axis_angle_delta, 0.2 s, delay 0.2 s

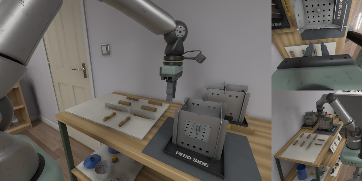R 486 -235 144, 1 0 -100, -100 0 -1, 27. Base. Camera 36 -361 304, 81 52 -29, 54 -84 -2

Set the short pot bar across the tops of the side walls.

position: 1.4 9.4 -3.4; rotation: -0.09 0.41 0.91 0.9; gripper: 3.0
